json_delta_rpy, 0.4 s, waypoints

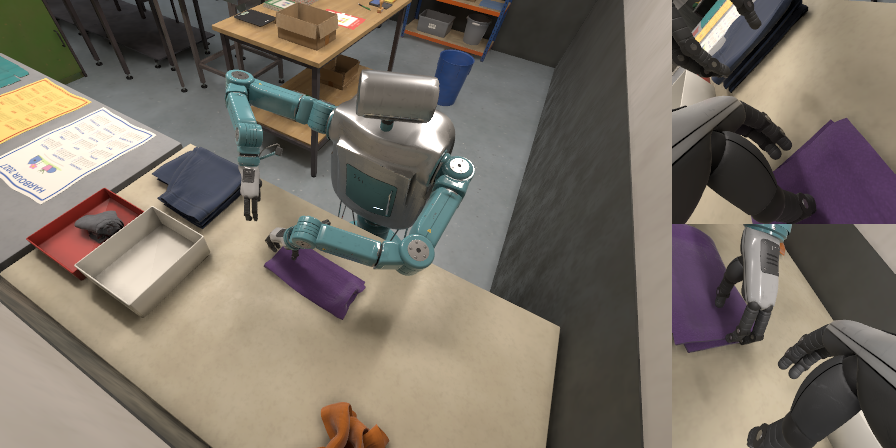R 484 -241 913, 3 2 -100, 85 53 4, 67, tips 15 6 124, 22 88 125, 4 88 126. L 523 -97 835, -1 4 -100, -1 100 4, 52, tips 15 -14 124, 21 -81 125, 4 -81 125. Base. Camera 923 282 1684, -55 -29 -79, -54 84 7

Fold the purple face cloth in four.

{"right": {"position": {"x": 0.1, "y": -0.3, "z": -0.1}, "thumb": {"thumb_x": 0.1, "thumb_y": 0.4, "thumb_z": 0.0}, "index": {"index_x": -0.1, "index_y": -0.5, "index_z": 0.0}, "middle": {"middle_x": 0.0, "middle_y": -0.2, "middle_z": 0.0}}, "left": {"position": {"x": 0.3, "y": 3.8, "z": -14.0}, "rotation": {"roll": -1.8, "pitch": -0.6, "yaw": -0.5}, "thumb": {"thumb_x": 0.0, "thumb_y": -0.2, "thumb_z": 0.0}, "index": {"index_x": 0.0, "index_y": -0.2, "index_z": 0.0}, "middle": {"middle_x": 0.1, "middle_y": 0.2, "middle_z": 0.0}}, "base": {"forward": 0.0, "left": 0.1, "turn_left": 0.0}}
